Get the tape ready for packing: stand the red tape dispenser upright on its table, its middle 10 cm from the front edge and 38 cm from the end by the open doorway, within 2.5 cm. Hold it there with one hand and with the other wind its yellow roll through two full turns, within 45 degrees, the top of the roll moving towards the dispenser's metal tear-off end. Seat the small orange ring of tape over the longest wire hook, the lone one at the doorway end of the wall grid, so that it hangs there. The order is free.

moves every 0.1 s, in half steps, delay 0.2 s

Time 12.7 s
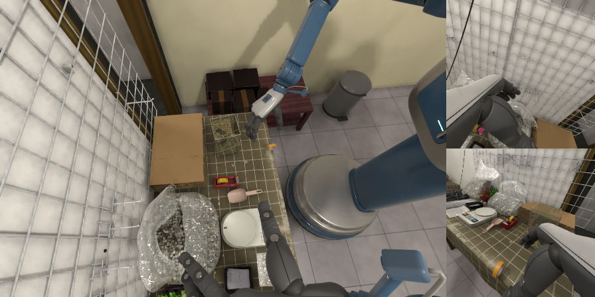C567 R547719366514589456408496462125t521493677i534640678m509639678r486557594l470556584e617617490 L499601250463564567584492554136t521515675i530352677m506351678r482350673l460353646e614637176

R511500496488508492500
hold
R504498499497500499500
hold
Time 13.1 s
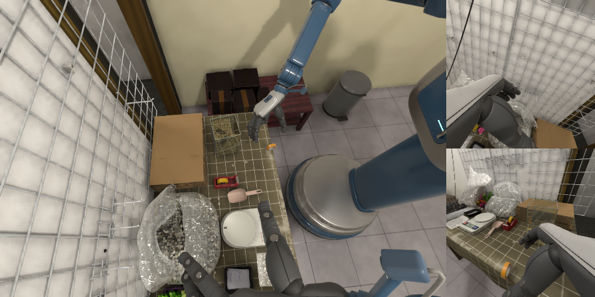C567 R550719364517582446405500469125t521493677i534640678m509639678r486557594l470556584e620620491 L499601250463564567584492554136t521515675i530352677m506351678r482350673l460353646e614637176

hold
hold
R506504498t500504500i500496500m500496500
R508512493t500507500i500493500m500492500
R510524486t500510500i500490500m500489500
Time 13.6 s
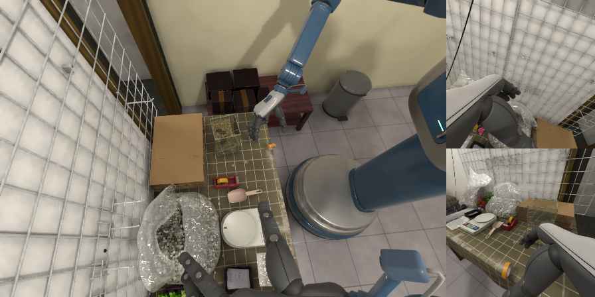C567 R550719364518582445405500469125t521493677i534640678m509639678r486557594l470556584e620620491 L499601250463564567584492554136t521515675i530352677m506351678r482350673l460353646e614637176

R514534480500502500500t500511500i500490500m500489500
R513538478t500511500i500489500m500489500
R512536476t500511500i500489500m500489500
R511530479t500511500i500489500m500489500
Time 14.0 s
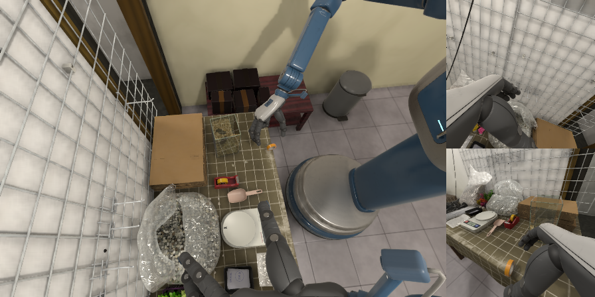C567 R551724361518582445405501469104t521503677i533629678m509629678r486557594l470556584e621625489 L499601250463564567584492554136t521515675i530352677m506351678r482350673l460353646e614637176

R509524484t500510500i500489500m500489500
R505516490t500510500i500489500m500489500
R502510495t500510500i500489500m500489500
R504504499t500509500i500489500m500489500
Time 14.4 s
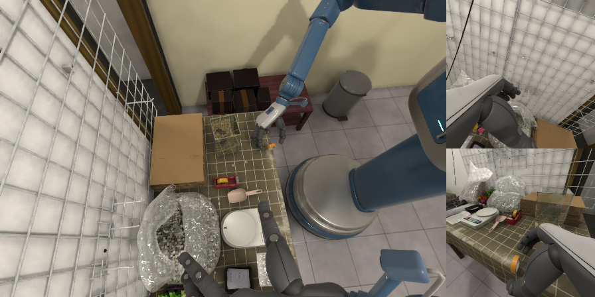C567 R553731356518582445405501470077t521517677i533615678m509615678r486557594l470556584e621634486 L499601250463564567584492554136t521515675i530352677m506351678r482350673l460353646e614637176

Rt500509500i500489500m500489500
Rt500510500i500489500m500489500
Rt500510500i500490500m500490500
Rt500510500i500495500m500495500
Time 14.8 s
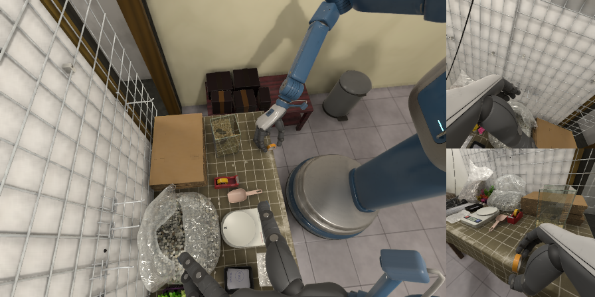C567 R554733355518582445405500470052t521528677i533601678m509601678r486557594l470556584e622636485 L499601250463564567584492554136t521515675i530352677m506351678r482350673l460353646e614637176

Rt500501499i500499499m500500499
Rt501505499i499498499m500499499r500500498l500500499
Rt501509497i499495498m500496498r500500496l500500496
Rt501511498r500500496l501500496
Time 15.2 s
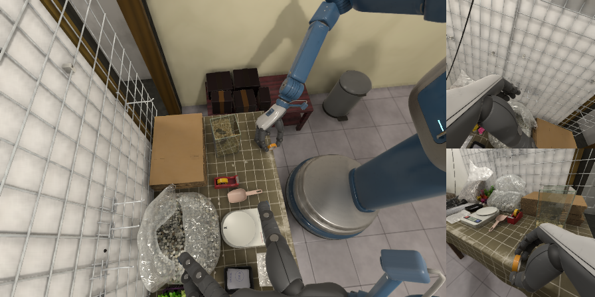C567 R554733355518582445405500470042t521533677i534596679m509595678r486557594l470556584e622636486 L499601250463564567584492554136t521515675i530352677m506351678r482350673l460353646e614637176

Rt501511498i500493499m500494499r500500496l501501496
Rr500500496l501501496
Ri499493499r500501496
Rr500501496l500501497
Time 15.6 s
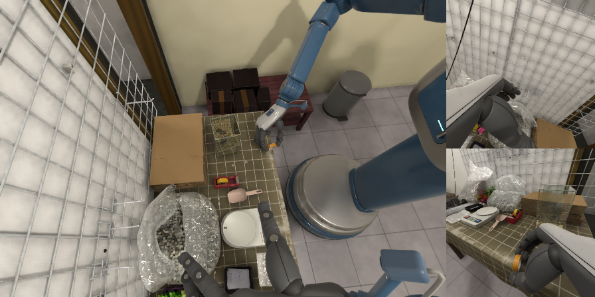C567 R553733355518582445405500470041t521533676i534596678m509595678r486557589l470556580e622636486 L499601250463564567584492554136t521515675i530352677m506351678r482350673l460353646e614637176

R503492501r500501496l500501497
R501482502
R500468504501504502500r499501496l500501497
R497452503500506500500
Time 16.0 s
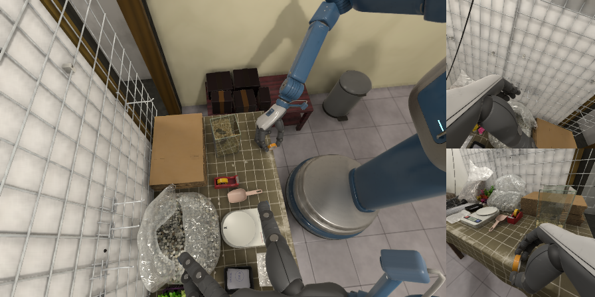C567 R554732355518582445405500470040t521533676i534595678m509594678r486558584l470558576e622635486 L499601250463564567584492554136t521515675i530352677m506351678r482350673l460353646e614637176

R493434498500512500500e504484511
R485416495498518501500r500502498l500501499e508490510
R479408491498526501500e510500505
R475404484498530501500e500508496
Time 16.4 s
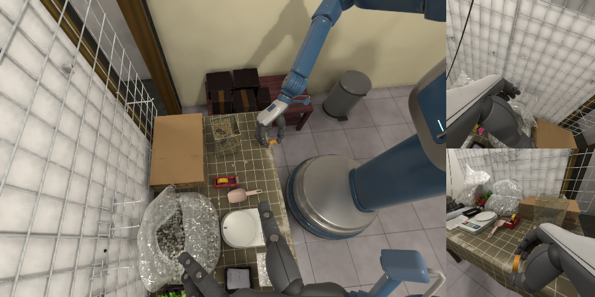C567 R552722355514582444403500475040t521533676i534595678m509594678r486558581l469559573e624633488 L499601250463564567584492554136t521515675i530352677m506351678r482350673l460353646e614638176

R468404478498532501500e486514486
R460408474499534503500e469518475
R452412473499536503500e454518464
R447416473498536501500
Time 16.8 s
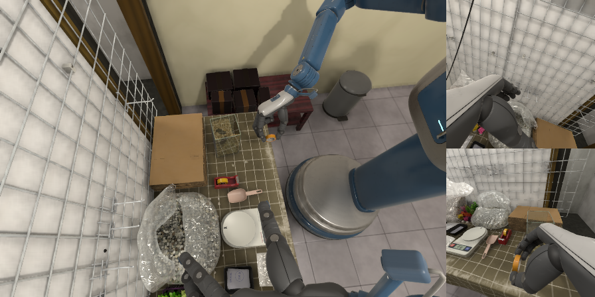C567 R546702352501581442400500497040t521533676i534595678m509594678r486560580l469560572e625634488 L499601250463564567584492554136t521515675i530352677m506351678r482350673l460353646e614638176

R442420470498536501500
R438426470501538502500
R434434471501538502500e421514425
R430438473499536503500e421506421
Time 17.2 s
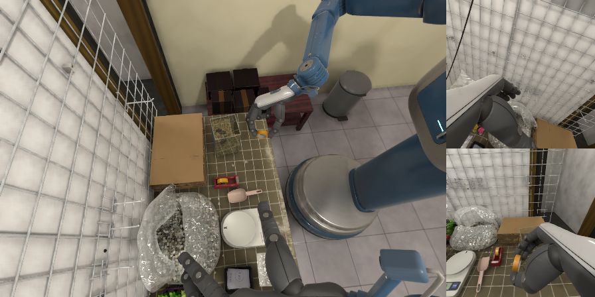C567 R533684347485580442403499524040t521533676i534595678m509594678r486560579l469560572e615638480 L499601250463564567584492554136t521515675i530352677m506351678r482350673l460353646e614638176

R426440474499536503500e423506415
R423444478501538502500e424502411
R420448481501538502500e426494410
R417452484501538502500
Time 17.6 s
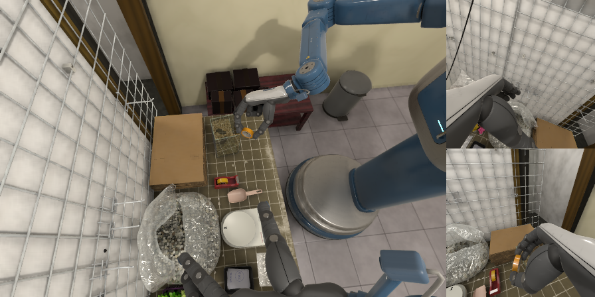C567 R517670341469580448413499550040t521533676i534595678m509594678r486560579l469560572e599640464 L499601250463564567584492554136t521515675i530352677m506351678r482350673l460353646e614637176

R415456491501538502500
R413456496499538503500e444484414
R412458503499538503500e448476417
R410458510501538502500e450470418
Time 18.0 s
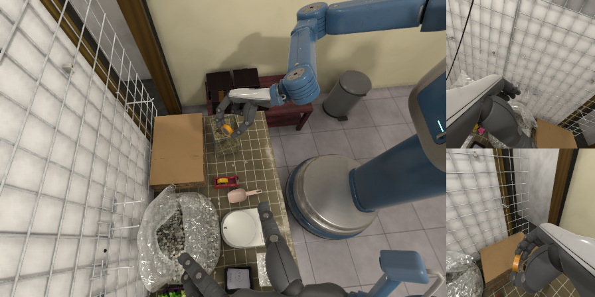C567 R498660339456579458431499572040t521533676i534595678m509594678r486560579l469560572e585639446 L499601250463564567584492554136t521515675i530352677m506351678r482350673l460353646e614637176

R411460518501538502500e456470423
R414462526499538503500t502511498m499495498r499501500e461470425
R415462534499536503500e466466432
R417462542501534504500e469462435
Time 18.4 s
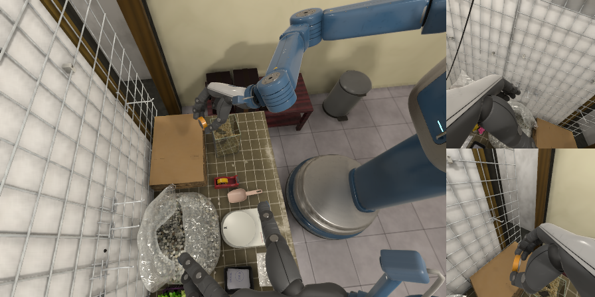C567 R477651341446579471453500588040t521533676i534595678m509594678r486560579l469560572e575633429 L499601250463564567584492554136t521515675i530352677m506351678r482350673l460353646e614637176

R426466547501532504500e474464441
R436470545499530503500e478466446
R452474537499524503500e481468456
R467482527501516502500
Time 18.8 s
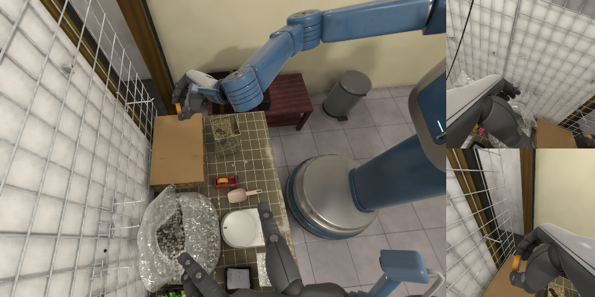C567 R458644350440578486477500597040t522533677i534595678m508593678r485560580l469560572e568625417 L499601250463564567584492554136t521515675i530352677m506351678r482350673l460353646e614637176

R485488516
R497494510
R501498504501502502500
hold
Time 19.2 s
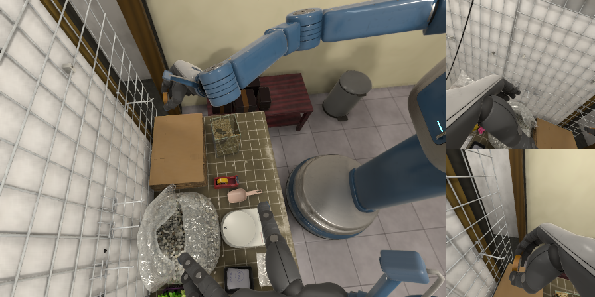C567 R450640356438578493489500599040t522533677i534595678m508593678r485561580l469560572e566620412 L499601250463564567584492554136t521515675i530352677m506351678r482350673l460353646e614637176

hold
hold
R496498501
R488498502
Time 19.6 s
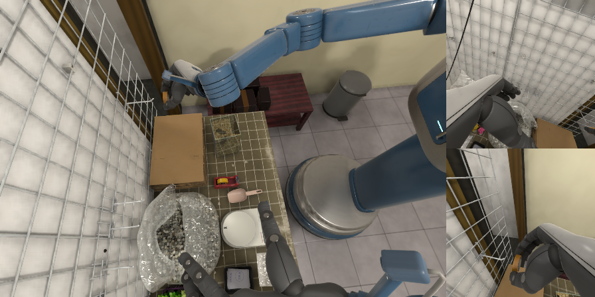C567 R450640357438578494490500599040t522533677i534595678m508593678r485561580l469560572e566620411 L499601250463564567584492554136t521515675i530352677m506351678r482350673l460353646e614637176

R477498502
R468500499
R463500499
R463500499
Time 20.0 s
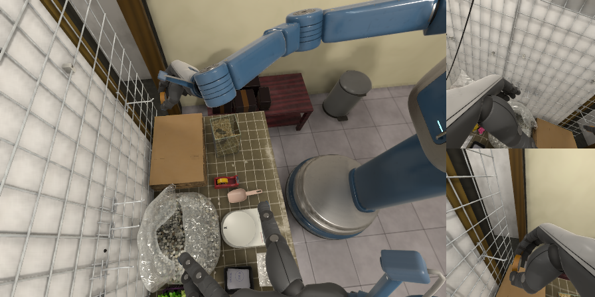C567 R447641357438578494490500599040t522533677i534595678m508593678r485561580l469560572e565619409 L499601250463564567584492554136t521515675i530352677m506351678r482350673l460353646e614637176

R465500498
R468502499
R468504499
R470508500
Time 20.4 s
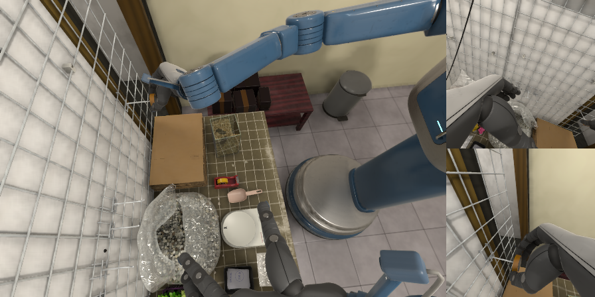C567 R438642356438578494490500599040t522533677i534595678m508593678r485561580l469560572e564616402 L499601250463564567584492554136t521515675i530352677m506351678r482350673l460353646e614637176

R475510501
R479510501
R485506501t500511498m501496498
R492504501
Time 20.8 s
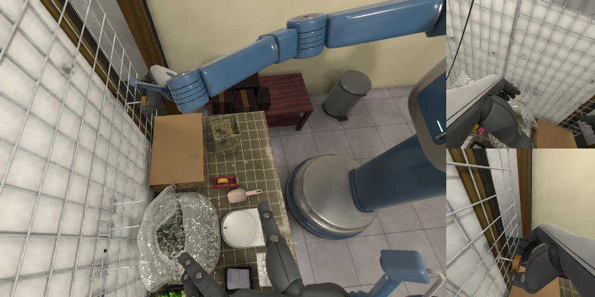C567 R430644355438578494490500599040t522533677i534595678m508593678r485561580l469560572e563614395 L499601250463564567584492554136t521515675i530352677m506351678r482350673l460353646e614637176

Re499490481
hold
hold
Rt501507499i499495499m500497499r500501499
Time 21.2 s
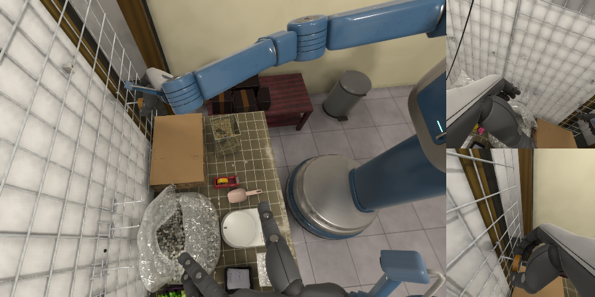C567 R427646355438578494490500599040t521533676i534595678m509594677r485561580l469560572e563612392 L499601250463564567584492554136t521515675i530352677m506351678r482350673l460353646e614637176

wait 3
R503496503
hold
hold
R505496502
hold
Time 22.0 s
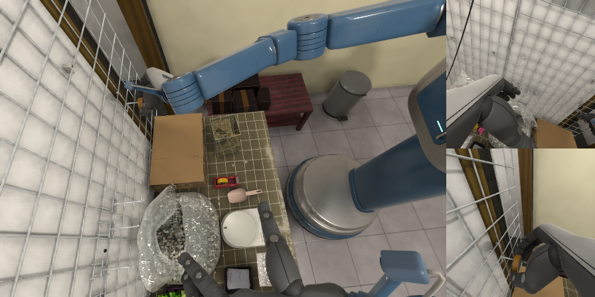C567 R427645355438578494490500599041t521533677i533595678m509594677r485561579l469560572e562612392 L499601250463564567584492554136t521515675i530352677m506351678r482350673l460353646e614637176

Rt501504500i500498500m500498500
Rt501500500i500499500m500499500
Rt500499500i500501500m500501500
hold
R505496502t500499500i500502500m500502500
Rm500502500
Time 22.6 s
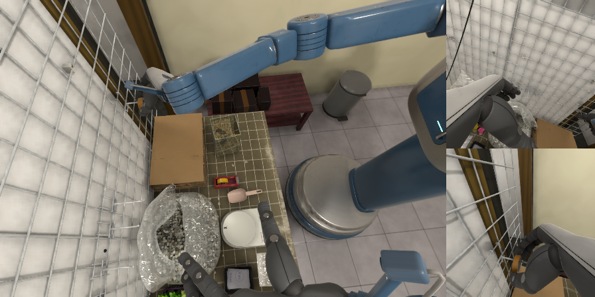C567 R428645355438578494490500599043t521531677i534596678m509595678r485561579l469560572e562612392 L499601250463564567584492554136t521515675i530352677m506351678r482350673l460353646e614637176

Rt500495500i500505500m500506500r500500501l500500501
Rt500493500i500510500m500510500r500499502l500500504
Rt500491500i500512500m500512500r500497509l501497507
Rt500490500i500512500m500513500r500498505l502496508
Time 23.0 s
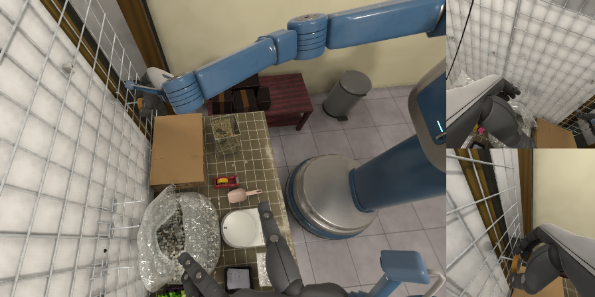C567 R428645355438578494490500599050t521528677i534600678m509599678r486561580l468560573e562612392 L499601250463564567584492554136t521515675i530352677m506351678r482350673l460353646e614637176

Rt500489500i500511500m500512500r500498509l501497506
Rt501489500i500511500m500512500r500499507l500500502
Rt501489500i500511500m499511500l501500503
Rt500489499i500511499m499511500
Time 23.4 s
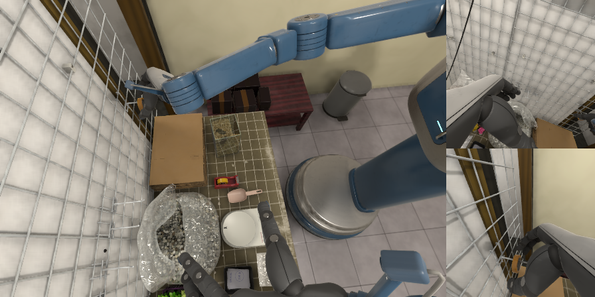C567 R428645355438578494490500599078t521516677i534615679m509615678r486558589l469556581e562612392 L499601250463564567584492554136t521515675i530352677m506351678r482350673l460353646e614637176

Rt500489499i500511499m500511500r500500501l501500502
Rt500491500i500509500m500509500r500500501l500499502
Rt500496500i500505500m500505500
hold
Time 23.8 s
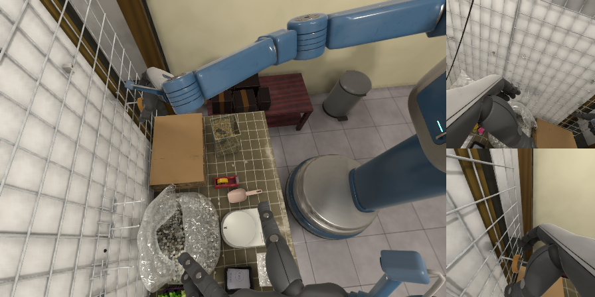C567 R428645355438578494490500599105t521503676i534629678m509629678r486557593l470556584e563612392 L499601250463564567584492554136t521515675i530352677m506351678r482350673l460353646e614637176

Rl501500500
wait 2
R503496503
hold
R505496502
R508494504
R510492505
R518486504
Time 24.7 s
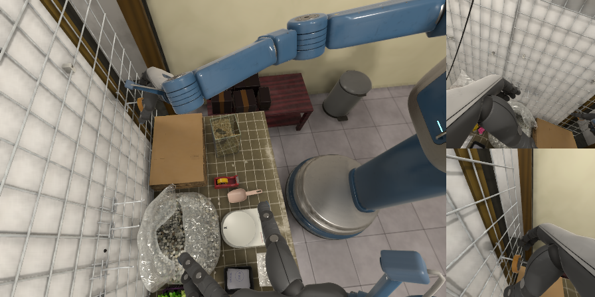C567 R428645355438578494490500599110t521501676i534632678m509632678r486557594l470555585e562612393 L499601250463564567584492554136t521515675i530352677m506351678r482350673l460353646e614637176

R527478503
R537474507
R548476508
R559480510e504510539
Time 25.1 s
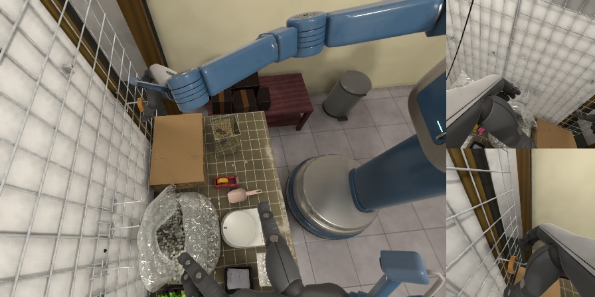C567 R432642355437578494490500599110t521501676i534632678m509632678r486557594l470555585e563613396 L499601250463564567584492554136t521515675i530352677m506351678r482350673l460353646e614637176

R569484508
R569486508
R558492506
R538496505
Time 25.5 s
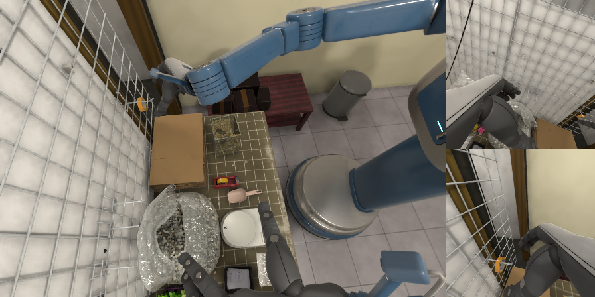C567 R445638357437577494490500599110t521501676i534632678m509632678r486557594l470555585e564617408 L499601250463564567584492554136t521515675i530352677m506351678r482350673l460353646e614637176

R518498504
hold
hold
hold
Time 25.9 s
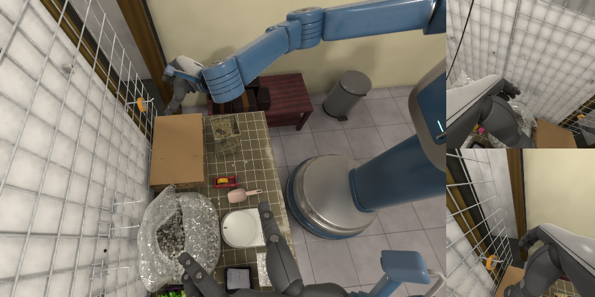C567 R452637357437577494490500599110t521501676i534632678m509632678r486557594l470555585e566620413 L499601250463564567584492554136t521515675i530352677m506351678r482350673l460353646e614637176

Ri499501500m500499500
Rt500496501i496505501m499480496
Rt500490500i492511500m498454477
Rt500486499i491513499m499437447
Rt501488498i492510497m501452440
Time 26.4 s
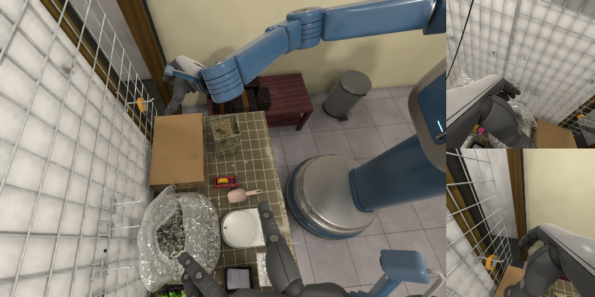C567 R452637358438578494490500599110t521500677i533634678m509628677r486557594l470555585e566620413 L499601250463564567584492554136t521515675i530352677m506351678r482350673l460353646e614637176

Ri495505498
hold
Rt500499500m501498491
Rm500500493
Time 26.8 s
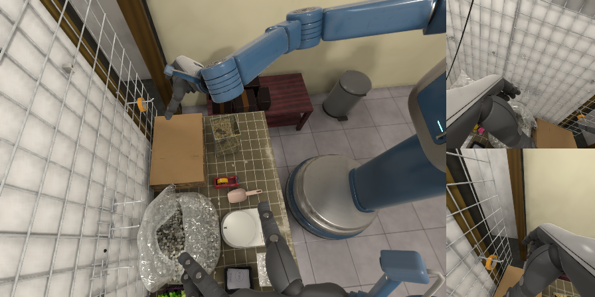C567 R452637358438578494490500599099t522485675i522647676m508563615r486557594l470555585e566620413 L499601250463564567584492554136t521515675i530352677m506351678r482350673l460353646e614637176

hold
hold
hold
hold
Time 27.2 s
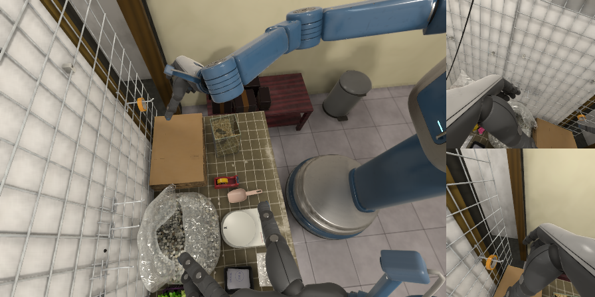C567 R452637358438578494490500599100t521484675i521648676m508562606r486557594l470555585e566620413 L499601250463564567584492554136t521515675i530352677m506351678r482350673l460353646e614637176

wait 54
R507504495t500503501i500490502
R512514487499500498500t500506501i500486502
R523528476500500496500t500509501i500485501
R532540465502500493500t500511500i500488500e501514474
R539552451502500493500t500511500i500490500
R547558444501500491500t500511500i500490500
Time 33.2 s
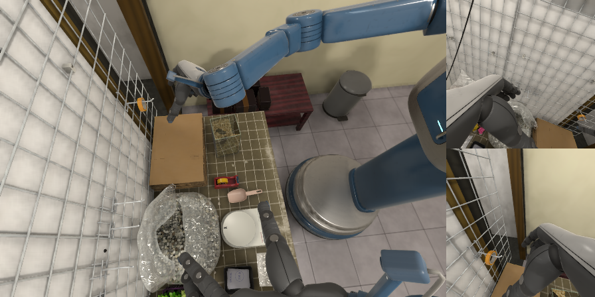C567 R454641355439579494490500599087t522490677i522635678m508562606r486557594l470555585e566622411 L499601250463564567584492554136t521515675i530352677m506351678r482350673l460353646e614637176

R550566441500500489500t500510500i500489500
R552566440500500489500t500511500i500489500
R553566442500500489500t500511500i500489500e507528450
R554566444502500489500t500511500i500494500
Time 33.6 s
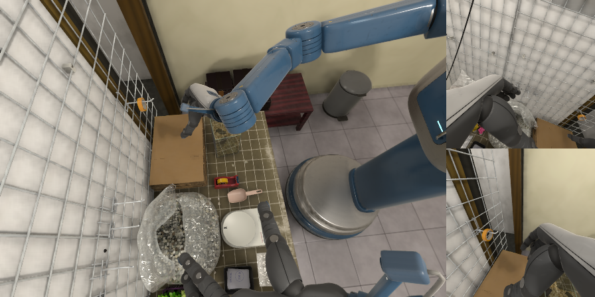C567 R465656341445583494490500599064t522505676i522620678m508562606r486557594l470555585e568631401 L499601250463564567584492554136t521515675i530352677m506351678r482350673l460353646e614637176

R552568444501500487500t500511500i500495500
R552570446500500487500t500511500i500495500e513530448
R551572449500500487500t500501500i500497500m500500499r500500499e507516457
R549574454500500489500t500504500i500492500m500500496r500500497l500501497e500498466
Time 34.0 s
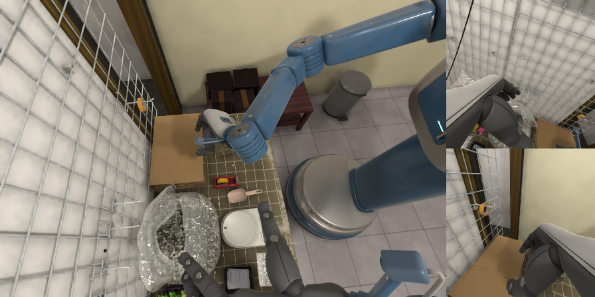C567 R475670330451587495490500599048t522517676i522611678m508562606r486557594l470555585e570636394 L499601250463564567584492554136t521515675i530352677m506351678r482350673l460353646e614637176

R548576456500500489500t499500500i500499500m501500500r500499500l500501500e493484471
R546580463500500487500t499500500m500500501r500500501l500500501e491478469
R542582469500500487500t500503500e494482468
R540584474500500487500e506504464
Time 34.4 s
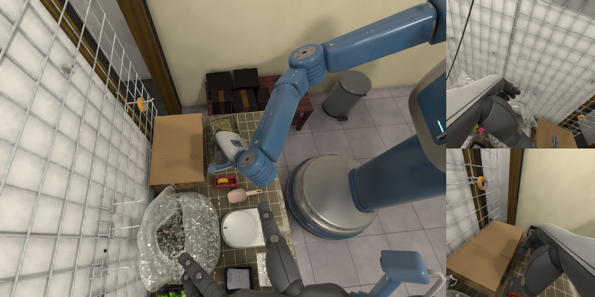C567 R486687318458590496490500600040t522523676i522605678m509562603r486557592l470556583e571637388 L499601250463564567584492554136t521515675i530352677m506351678r482350673l460353646e614637176

R535580480500498487500e514524463
R532574484500498489500e517530466
R524558491499500492500
R517540494500500494500
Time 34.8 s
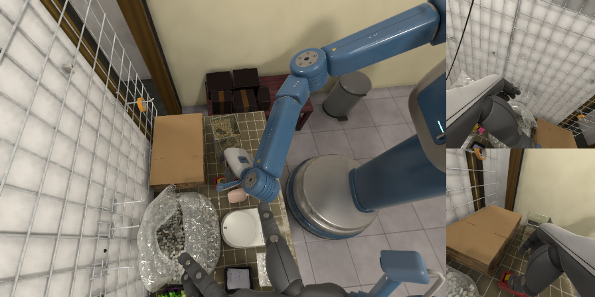C567 R496709312466594497490500600038t521525676i522607678m509562605r486557594l470555585e573640380 L499601250463564567584492554136t521515675i530352677m506351678r482350673l460353646e614637176

R510520498
hold
R503498503
hold
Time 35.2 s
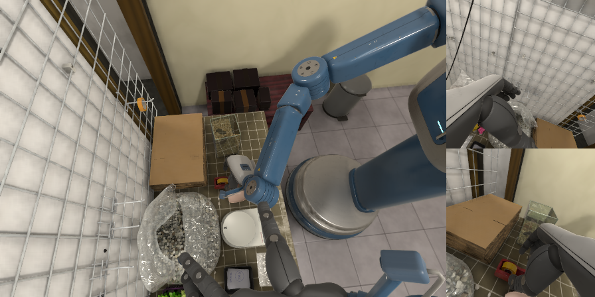C567 R499717310469595498491499600038t521525676i522607678m509562605r486557594l470555585e574643378 L499601250463564567584492554136t521515675i530352677m506351678r482350673l460353646e613637177

hold
hold
R499508503
R497522503
R493540505498498501500
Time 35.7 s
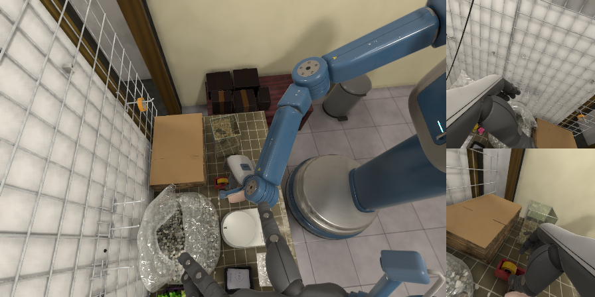C567 R499717310469595497490500600038t521525676i522607678m509562605r486557594l470555585e574643378 L499601250463564567584492554136t521515675i530352677m506351678r482350673l460353646e613637176

R491550504
R491548504e510508471
R490540502
R492528507
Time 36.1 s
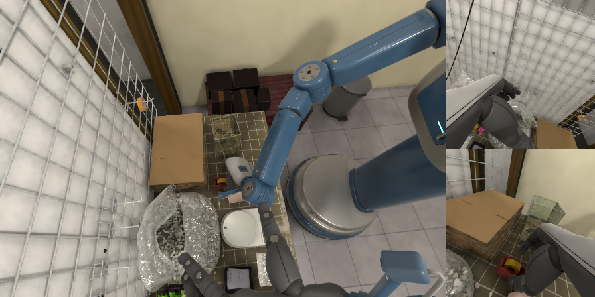C567 R497725311470595497490500599038t521525676i522607678m509562605r486557594l470555585e576646376 L499601250463564567584492554136t521515675i530352677m506351678r482350673l460353646e613637176

R497520514
R499508520
R498502524
R500498522
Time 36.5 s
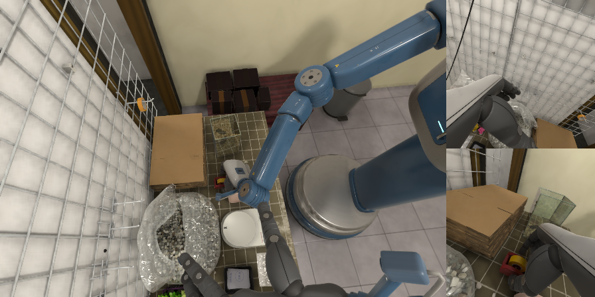C567 R494733311469595497490500599039t522525676i522607678m509562605r486557594l470555585e578647373 L499601250463564567584492554136t521515675i530352677m506351678r482350673l460353646e614637176

R504498516t499502500
R511500507502500506500
R522500502500500513500
R535502502498500518500t499502500
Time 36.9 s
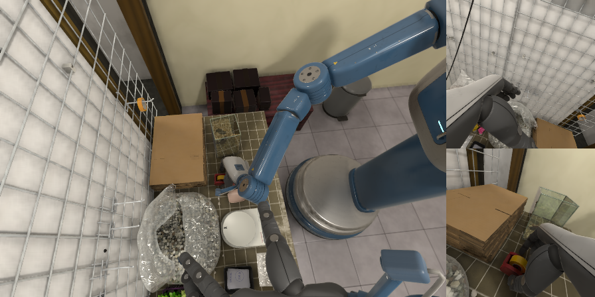C567 R494733315469595496490501599039t522524677i522607678m509562605r486557594l470555585e578648378 L499601250463564567584492554136t521515675i530352677m506351678r482350673l460353646e614637177

R544502505498500522500t499501500
R549504505498500522500
R546502504498498522500e527544526
R543502505498500522500e536552521
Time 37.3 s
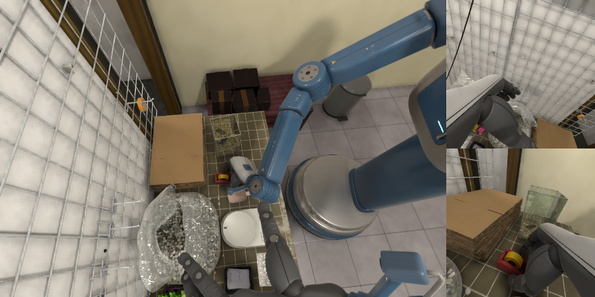C567 R500733316458591496490500599038t522526677i522607678m509562605r486557594l470555585e580652384 L499601250463564567584492554136t521515675i530352677m506351678r482350673l460353646e614637176

R536504504498500518500e535548513
R520502503500500511500t500499500e522528500
hold
hold
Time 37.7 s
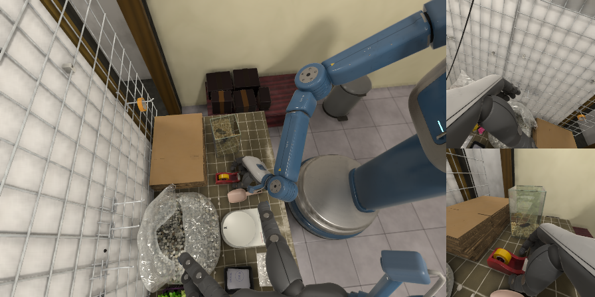C567 R508734316445583494489500599038t521526677i522607678m509562605r486557594l470555585e586662391 L499601250463564567584492554136t521515675i530352677m506351678r482350673l460353646e614637176

hold
R503496501
R503496501
Rt500504500i499497500
